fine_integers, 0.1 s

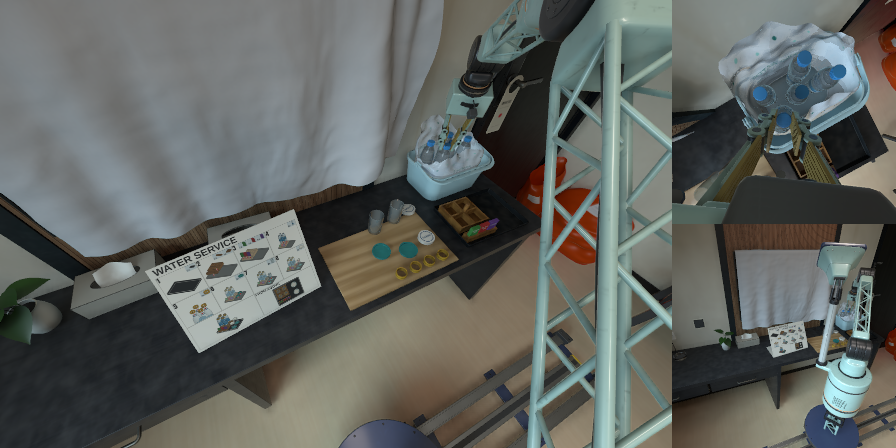R 1053 271 244, 23 6 -97, 25 -97 0, 28. Base. Camera 50 246 819, 58 30 -76, 46 -89 0
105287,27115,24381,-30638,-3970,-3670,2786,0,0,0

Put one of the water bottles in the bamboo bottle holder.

105288,27115,29581,-30636,-3971,-3739,2334,7,-1,2
